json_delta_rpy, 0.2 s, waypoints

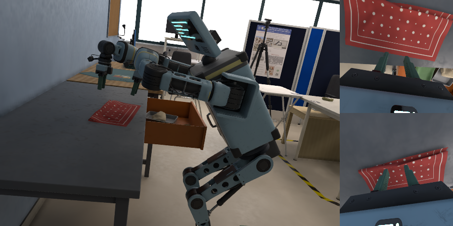R 686 -86 299, 6 1 -100, -13 -99 -2, 42. L 510 -75 292, 21 -1 -98, -14 -99 -1, 42. Base. Camera 423 1392 618, -8 -96 -27, -99 4 13

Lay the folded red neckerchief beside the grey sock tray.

{"right": {"position": {"x": -4.2, "y": -0.7, "z": -16.0}, "grip": 0.41}, "left": {"position": {"x": -1.1, "y": 2.0, "z": -15.0}, "rotation": {"roll": -0.3, "pitch": -0.4, "yaw": 0.0}}, "base": {"forward": 0.1, "left": 0.0, "turn_left": 0.0}}
